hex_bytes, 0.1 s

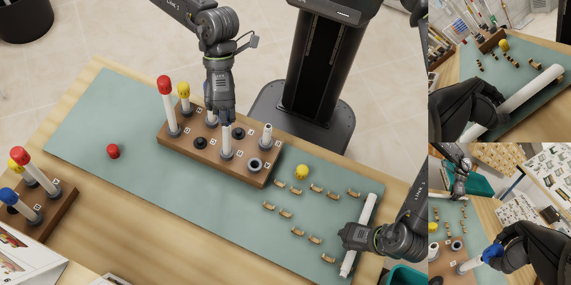R 5 875 527, 0 100 0, 6 0 -100, 23, tips 12 21 104, 21 56 105, 5 57 105, -9 35 47, -18 35 43. L 320 1120 304, 19 98 2, 88 -16 -45, 16, tips 13 -24 105, 20 -52 106, 5 -53 105, -9 -35 47, -18 -35 43. Base. Camera 1155, -2 89 46, 100 3 0

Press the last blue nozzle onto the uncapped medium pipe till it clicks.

80A7F8834800800800E66800800800800800800800800800800800800800800800800800800800800800FA6800800800800800800800800800800800800800800800800800800
